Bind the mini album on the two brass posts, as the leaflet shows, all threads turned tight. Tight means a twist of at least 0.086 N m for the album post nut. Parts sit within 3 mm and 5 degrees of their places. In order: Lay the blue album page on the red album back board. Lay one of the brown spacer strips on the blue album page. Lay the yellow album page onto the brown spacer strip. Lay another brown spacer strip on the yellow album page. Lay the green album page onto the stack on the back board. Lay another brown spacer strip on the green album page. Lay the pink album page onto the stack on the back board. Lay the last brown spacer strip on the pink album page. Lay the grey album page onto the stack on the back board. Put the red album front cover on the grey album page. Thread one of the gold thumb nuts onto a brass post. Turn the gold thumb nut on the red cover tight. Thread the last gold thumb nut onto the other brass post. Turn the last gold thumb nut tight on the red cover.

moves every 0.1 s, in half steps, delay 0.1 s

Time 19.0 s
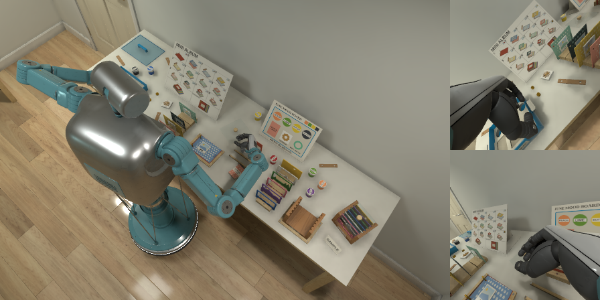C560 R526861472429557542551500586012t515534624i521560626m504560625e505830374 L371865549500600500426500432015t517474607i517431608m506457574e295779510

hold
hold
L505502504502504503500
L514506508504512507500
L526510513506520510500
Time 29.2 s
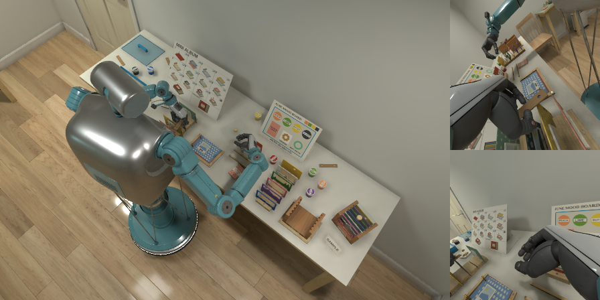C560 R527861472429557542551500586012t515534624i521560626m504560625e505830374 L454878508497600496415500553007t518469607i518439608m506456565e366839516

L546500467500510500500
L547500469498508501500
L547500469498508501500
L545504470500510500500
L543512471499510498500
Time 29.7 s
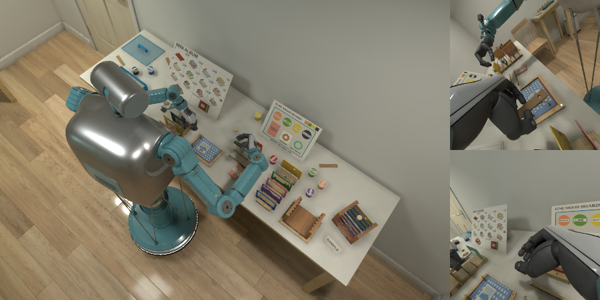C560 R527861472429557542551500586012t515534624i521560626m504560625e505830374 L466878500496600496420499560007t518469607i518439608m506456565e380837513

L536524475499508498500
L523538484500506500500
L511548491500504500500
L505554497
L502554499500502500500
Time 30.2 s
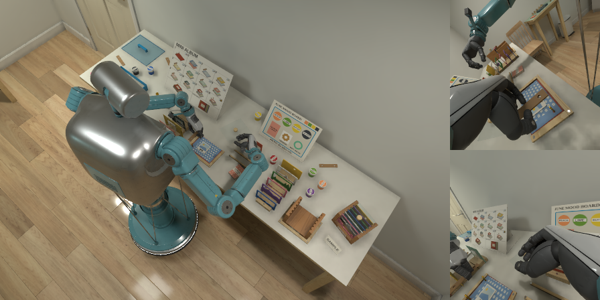C560 R527861472429557542551500586012t515534624i521560626m504560625e505830374 L472888496496600495423500564007t518469607i518439608m506456565e387838509

L500548500
L500538500
hold
L500504500
hold
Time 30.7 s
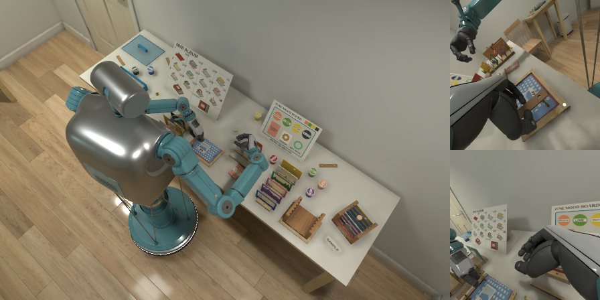C560 R527861472429557542551500586012t515534624i521560626m504560625e505830374 L472896496496600496424500565007t518469607i518439608m506456565e388838507

hold
L500508500500504500500
L502514499501506502500
L502512499501506502500
L501508502
L500508500
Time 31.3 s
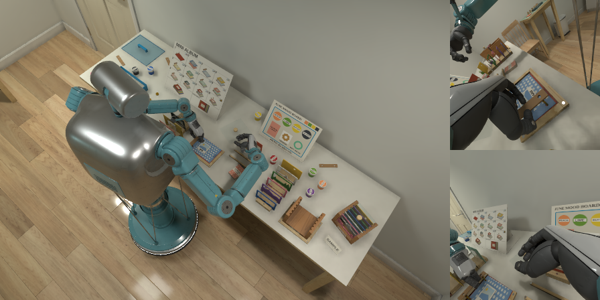C560 R527861472429557542551500586012t515534624i521560626m504560625e505830374 L472898496495600496426499567007t518469607i518439608m506456565e390838506

L500510500
L502512499e503496505
L502512499e502494508
L498508501e500496504
Le498498501
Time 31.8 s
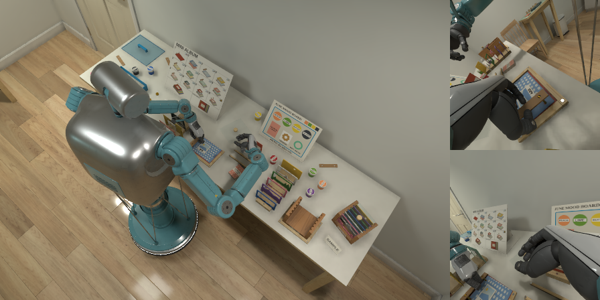C560 R527861472429557542551500586012t515534624i521560626m504560625e505830374 L472901496495600496426499567007t518469607i518439608m506456565e390837507

L500500500
hold
L502502499
L500510500
L500518500501500502500e508496502
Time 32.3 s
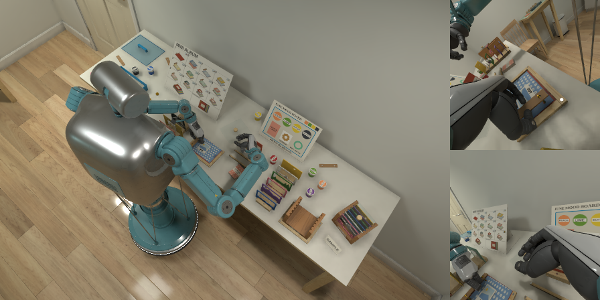C560 R527861472429557542551500586012t515534624i521560626m504560625e505830374 L472902496495600496426499567007t518469607i518439608m506456565e391837506

L500522500500500504500e511492503
L501520502e513492502
L500514500501500502500
hold
L500500500
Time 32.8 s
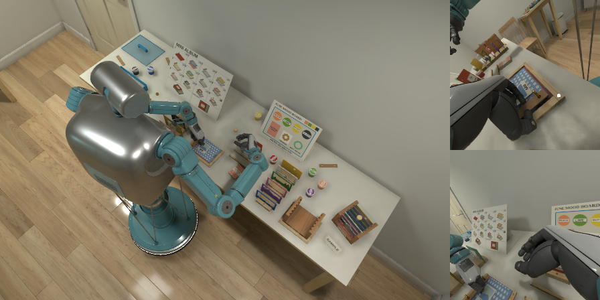C560 R527861472429557542551500586012t515534624i521560626m504560625e505830374 L472906496493600497426497567007t518469607i518439608m506456565e393836507

hold
Li500503499
Lt500499500i500501500
Lt500501500i500499500
Lt500502500
Lt500503500i500497500
Lt499505501i499494500m500501504
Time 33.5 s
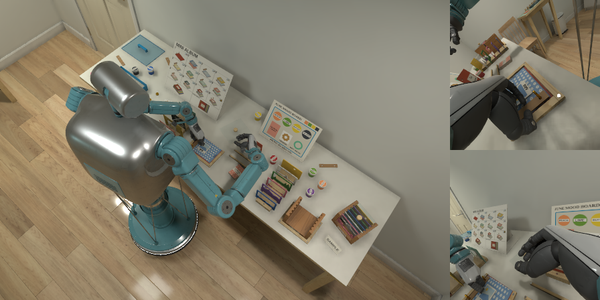C560 R527861472429557542551500586012t515534624i521560626m504560625e505830374 L472906496493600497426497567009t518471607i518438608m506456565e393836507

Lt499504500m500500506
Lm500500506
Lm500500505
Li500499500m500500504
hold
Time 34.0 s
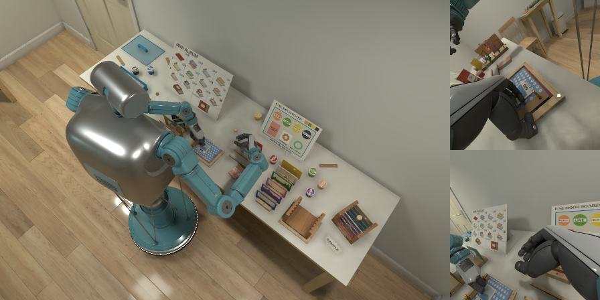C560 R527861472429557542551500586012t515534624i521560626m504560625e505830374 L472906496493600497426497567016t517475607i517432608m506456572e393836507

hold
L500496500
L501482502e493494516
L501464502e488488528
L500454500e486486528
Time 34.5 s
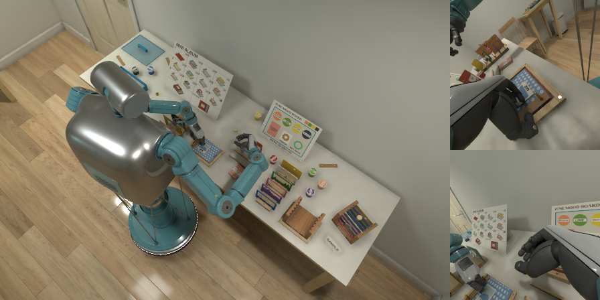C560 R527861472429557542551500586012t515534624i521560626m504560625e505830374 L472902496493600497426497567016t517475607i517431608m506456574e392835510

L499448498
L500440500
L500434500
L500440500
L500456500
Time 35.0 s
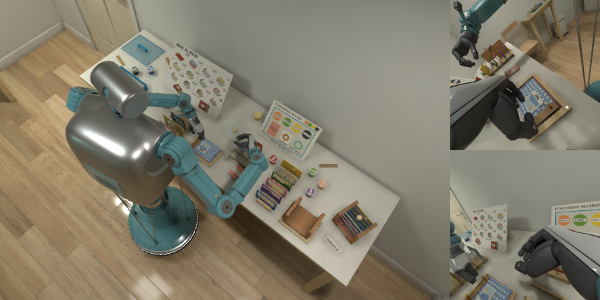C560 R527861472429557542551500586012t515534624i521560626m504560625e505830374 L472887496493600497426497567016t517475607i517431608m506456574e389831516

L501476502
L500492500
hold
hold
R494502501
R473512509498500501500
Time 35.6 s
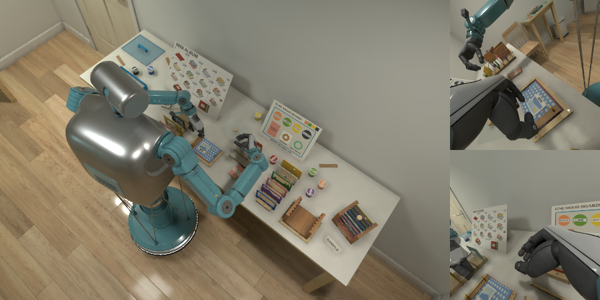C560 R526861472429557542551500586012t515534624i521560626m504560625e505830374 L472884496493600497426497567016t517475607i517431608m506456574e389830517

R436524518497502502500e464524497
R401526528497504502500e441538497
R385514536501508502500e426542496
R388494538505510502500e424536495
R412482532510510501500e434528496
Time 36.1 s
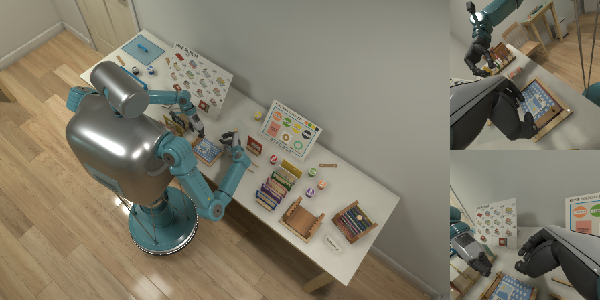C560 R502865480431556545555501583012t515534624i521560626m504560625e490838373 L472884496493600497426497567016t517475607i517431608m506456574e389830517

R446482519508508502500
R477490508
hold
hold
Rt500497500i500502499m500502500 L500474500500494500500
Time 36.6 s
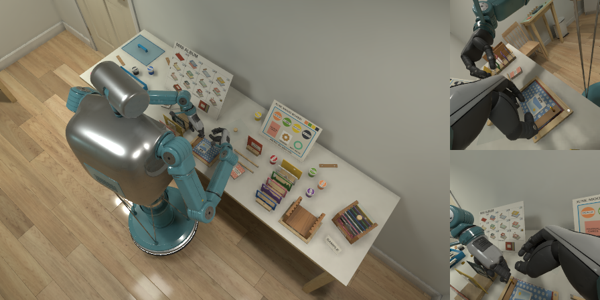C560 R495862483432554550558499581012t515534624i521560626m504560625e485840373 L472884496493600497426497567016t517475607i517431608m506456574e389830517

Rm500503500 L497450502500486500500
Rt500497500i500502500 L479434512502476499500
L456436523502468499500
L429456538502466499500
L409482547500466500500
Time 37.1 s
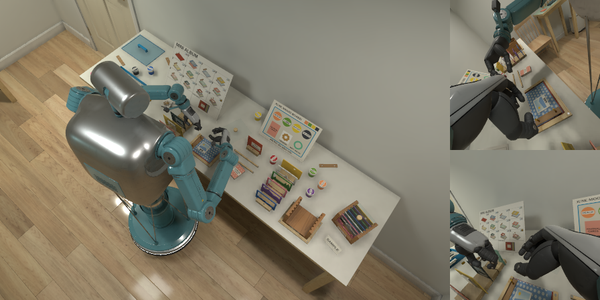C560 R495862483432554549558499581017t515531624i521563625m504563625e485840373 L463870501495600497413497549016t517475607i517431608m506456574e376830523

L401494552500466500500
L401496552502466499500
L401496552503466501500
L401496552501466502500
L403496553500466500500
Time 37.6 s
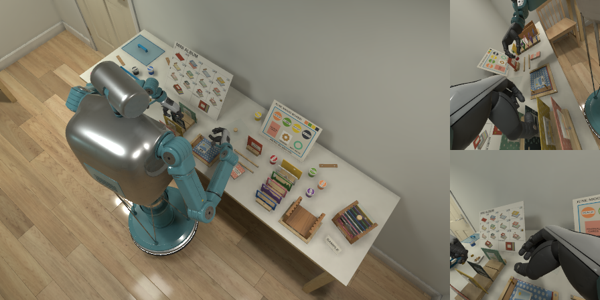C560 R495862483432554549558499581017t515531624i521563625m504563625e485840373 L437868514496600496402497519016t517475607i517431608m506456574e345829525

L403498553502464499500
L402496551503462501500
L402496551503462501500
L404496550503462501500
L405496552502462499500
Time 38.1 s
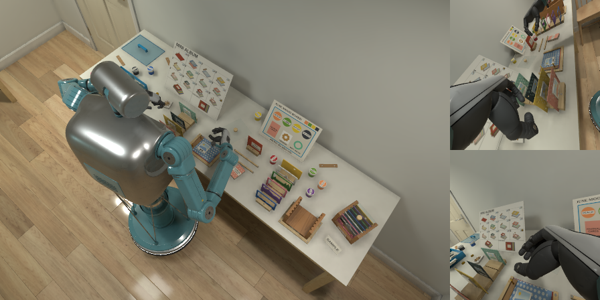C560 R495862483432554549558499581017t515531624i521563625m504563625e485840373 L411867528498600497401498484016t517475607i517431608m506456574e316816520

L407496551502462499500
L408496548502462499500
L408496548503462501500
L408496548503462501500
L412496548502462499500
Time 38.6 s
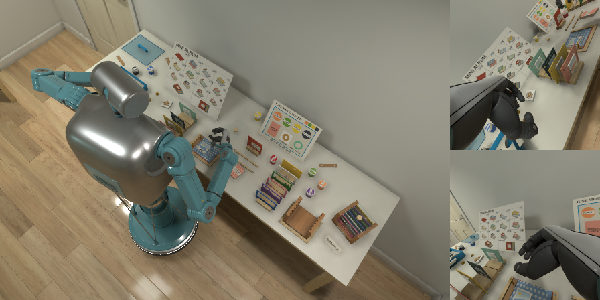C560 R495862482432554549558499581017t515531624i521563625m504563625e485840373 L386866541500600499413499451016t517475607i517431608m506456574e299791514

L417496545502464499500
L435496535502472499500
L454498524500480500500
L475500512
R497500502
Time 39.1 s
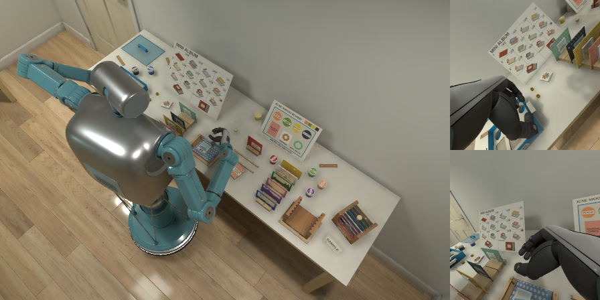C560 R495862483432554549558499581017t515531624i521563625m504563625e485840373 L371865549501600500426500433016t517475607i517431608m506456574e297773514

R481500506502502499500
R461500513503502501500
R437502519503504501500
R420504525503506501500
R411504530504508502500
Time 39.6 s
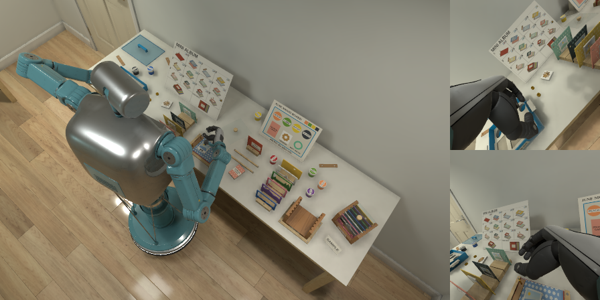C560 R483863487433552553560497580017t515531624i521563625m504563625e476843374 L371865549500600500426500433016t517475607i517431608m506456574e297773514

R411506530502508503500
R417512531502506503500
R427522530503504501500e452508516
R444536527e491504508
R460544523e516504507
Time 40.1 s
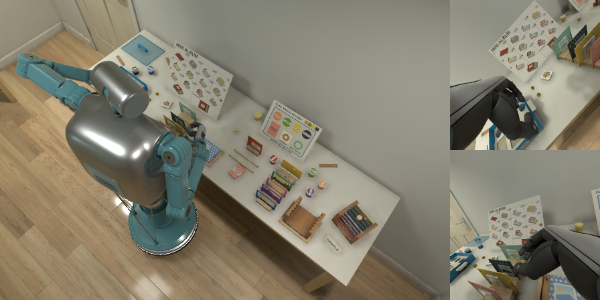C560 R462867495435550557564497576018t515531624i521563625m504563625e460847378 L371865549500600500426500433016t517475607i517431608m506456574e297773514

R471546521501500502500e522506510
R477546520e513506515
R481542515e503506517
R485532513e497506515
R491518508e498504508
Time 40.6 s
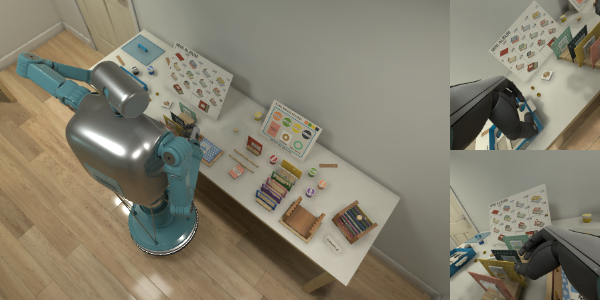C560 R456878500434549557564497576018t515531624i521563625m504563625e463848382 L371865549500600500426500433016t517475607i517431608m506456574e297773514

Re499502503
hold
hold
R491508508
R482516517497500499500
R475518521
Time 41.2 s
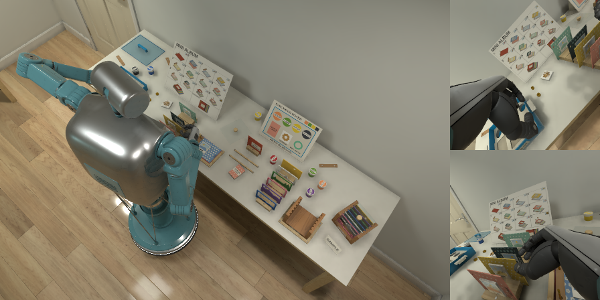C560 R454880501435550557564497576018t515531624i521563625m504563625e461849384 L371865549500600500426500433016t517475607i517431608m506456574e297773514

R475518521
R480516518
R484512516
R489508509
hold
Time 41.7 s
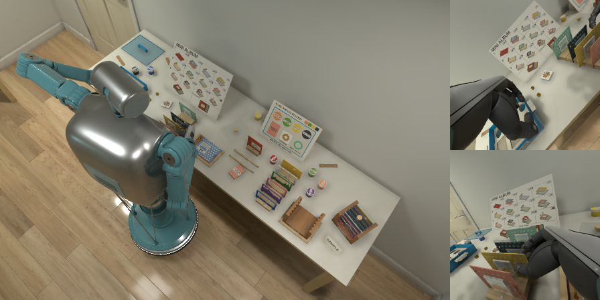C560 R449884506435550557564498576018t515531624i521563625m504563625e457851389 L371865549500600500426500433016t517475607i517431608m506456574e297773514

hold
hold
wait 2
Rt500504500i500495500m500495500
hold
Rt500504500i500494500m500495500
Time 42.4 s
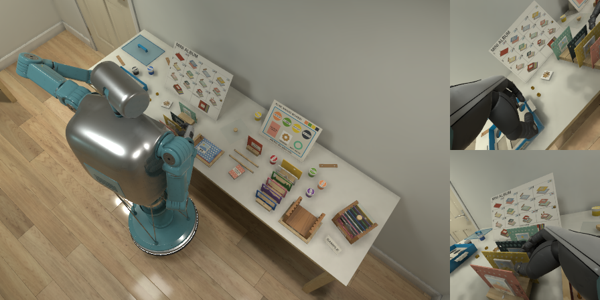C560 R449885506435550557564498576011t515533624i521559626m504560625e457851389 L371865549500600500426500433016t517475607i517431608m506456574e297773514

Rt500504500i500494500m500495500
Ri500494500m500495500
Rt500504501i500494500m500495500
Rt500504500m500495499
Rt500505500i500498499m500499500
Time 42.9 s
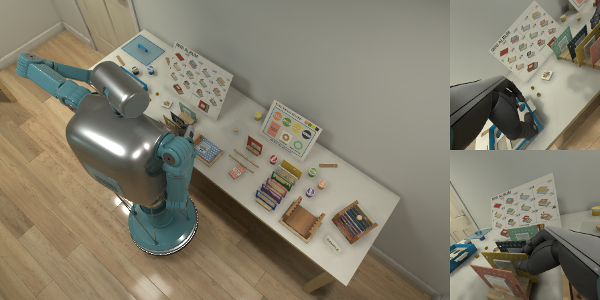C560 R449885506435550557564498576000t515538625i521553626m504553626e457851389 L371865549500600500426500433016t517475607i517431608m506456574e297773514

R500490500t500504498i499494498m500498499
R500474500502502499500t501512496i499490496m500496498
R503454501t502519492i498485494m500492496e483496494
R503438498t503521491i498484493e496496493
R508424498t503521491e514498492
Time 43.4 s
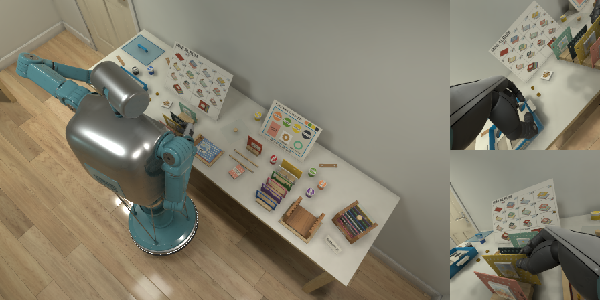C560 R449876506436550558565497576000t515540624i521551626m504552625e455850388 L371865549500600500426500433016t517475607i517431608m506456574e297773514

R510414497e531500494
R511412496i495487494e540502498
R510416494m501493496e545504502
R507430496e539504508
R505450497e528502509
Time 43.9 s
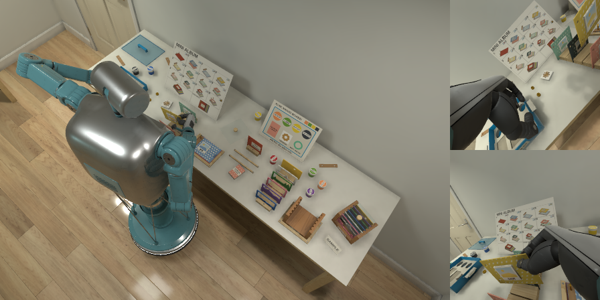C560 R452854505436551558565497576000t512539624i517550625m504552625e464850388 L371865549500600500426500433016t517475607i517431608m506456574e297773514

R504470500e520500507
R502488499e511500503
R500496500e504500500
hold
hold
R508502498494500506500
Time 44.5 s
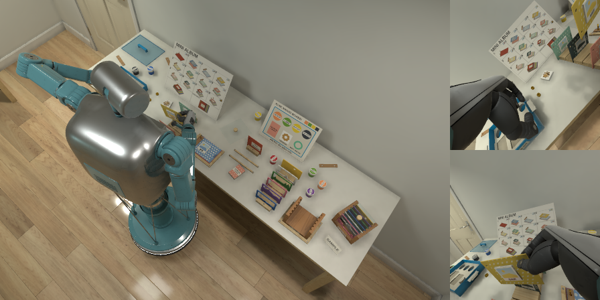C560 R452850504436550558565497576000t512539624i517550625m504552625e467850388 L371865549500600500426500433016t517475607i517431608m506456574e297773514

R516504496486502512500
R526504492480504518500
R531504489475504521500t507521492i502485494
R534504487473504522500
R534506487473504525500
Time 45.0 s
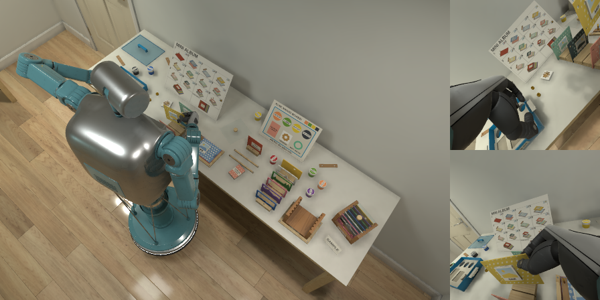C560 R458851502430549551566518573000t514539624i523549625m504552625e472851392 L371865549500600500426500433016t517475607i517431608m506456574e297773514

R534506487473504525500i494490495
R534506487471504526500
R534506487470504524500
R535506489472504523500i499486494
R535506489472506523500
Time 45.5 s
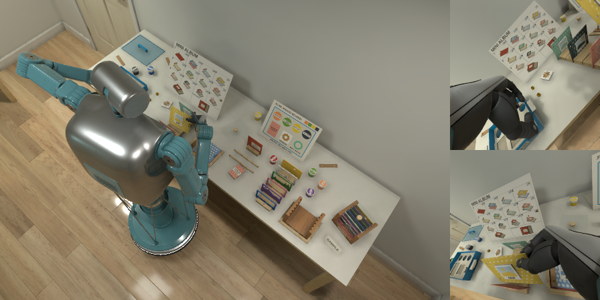C560 R467852498421545542561550561000t514540624i519551626m504552625e480851398 L371865549500600500426500433016t517475607i517431608m506456574e297773514

R534506487473506525500
R536508486473504525500
R536510486472504523500
R536516486472504523500
R538522485471506521500
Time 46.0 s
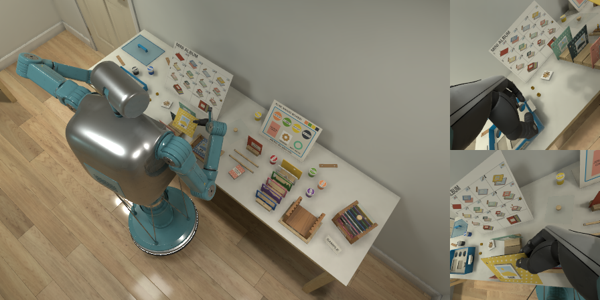C560 R476854495414536535549576542000t515540624i522551626m504552625e487849403 L371865549500600500426500433016t517475607i517431608m506456574e297773514

R539530484471506521500
R541536483470506520500
R541542483467506519500e541484504
R543546483467506519500e548478500
R543548483469506518500e550474499
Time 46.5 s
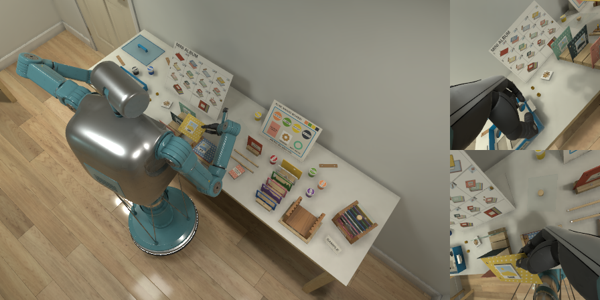C560 R486863490409528531534593515000t515540624i522551626m504552625e497846406 L371865549500600500426500433016t517475607i517431608m506456574e297773514

R543550483469506518500e542478506
R542550481469506518500e537480513
R541552483469506515500e537478516
R530558488475506509500e525484516
R517564493482504501500
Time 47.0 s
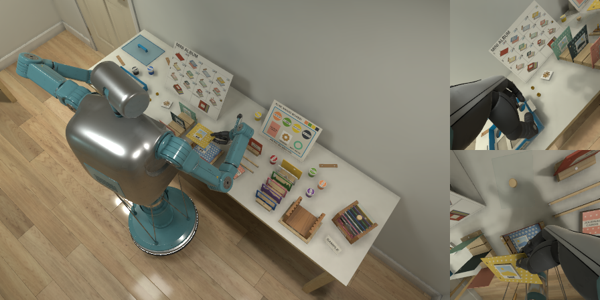C560 R498877486407522529519597487000t515540624i522551626m504552625e506840409 L371865549500600500426500433016t517475607i517431608m506456574e297773514

R507558496491502496500
R502544499495500496500
R498526501
R498508501499500498500
R500500500
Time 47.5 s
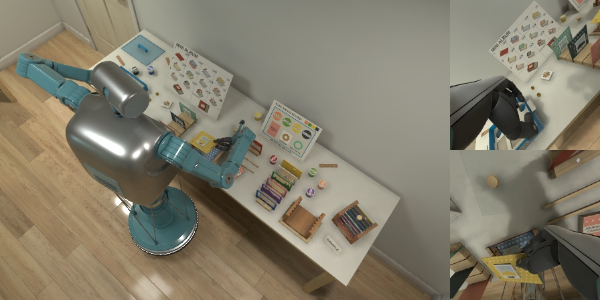C560 R499888485407525528520596480000t515540624i522551626m504552625e506841411 L371865549500600500426500433016t517475607i517431608m506456574e297773514

hold
R502502499
R501510497504498502500
R500520496506498506500
R500522496507498508500
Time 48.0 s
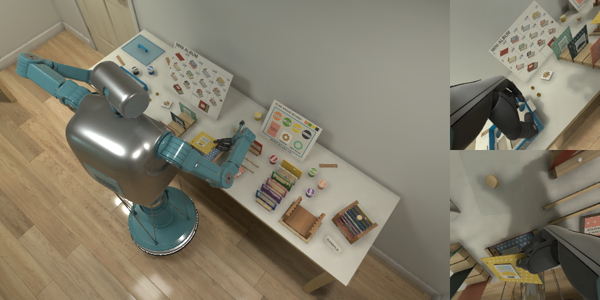C560 R499890484407523528518597482000t515540624i522551626m504552625e505841412 L371865549500600500426500433016t517475607i517431608m506456574e297773514

R501520497506496506500
R500514500
R498508501
R500506500
R500508500
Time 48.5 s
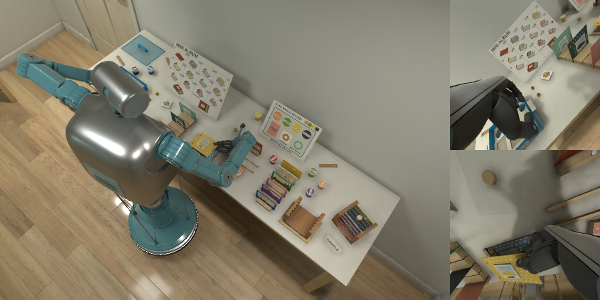C560 R499894484406520527516598485000t515540624i522551626m504552625e505841413 L371865549500600500426500433016t517475607i517431608m506456574e297773514

R500510500
R500510500
R500510500
R500510500
Rt505521491i497485493m500494497
